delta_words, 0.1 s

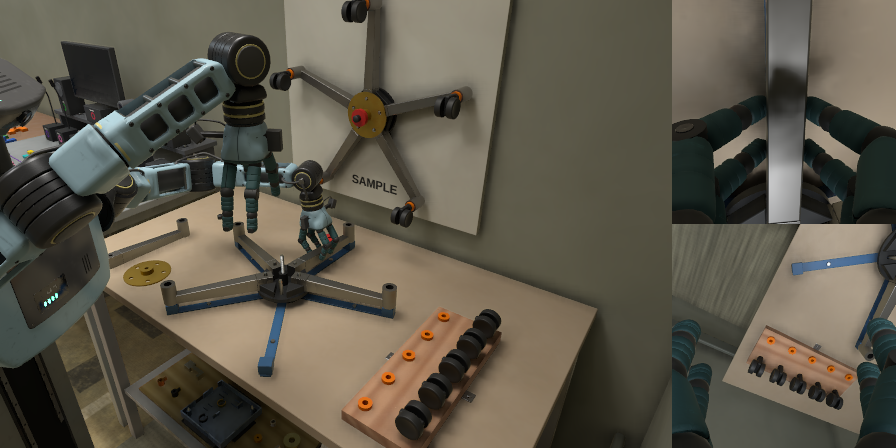R -135 317 675, 0 100 0, 15 0 99, 112, tips 19 -66 131, 19 66 131, -19 66 131, -19 -66 131. L -49 664 1103, 13 99 -5, 79 -13 -60, 18, tips 18 18 129, 19 -17 130, -19 -18 130, -19 18 130. Base. Camera 715, -1 46 89, 100 1 0

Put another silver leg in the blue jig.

R right 0 tipaway 0 L left 1 near 1 tipnear 1 close 15t500476488i500537476m500537477r500463477 B500500500
